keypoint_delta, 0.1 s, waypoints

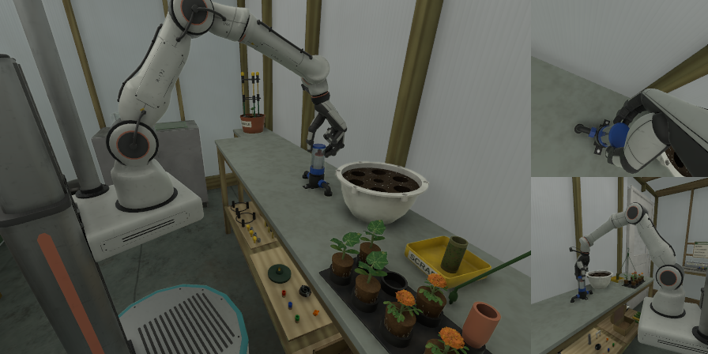R 208 297 927, -31 95 0, 94 31 12, 49, tips 22 30 176, 33 100 178, 9 102 177, -15 61 80, -31 60 72. Base. Camera 455, -1 41 91, 100 2 0

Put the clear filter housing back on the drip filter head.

R496501483522503560488495505t500518496i498490498m500491497r500500500l501499500 B500500500
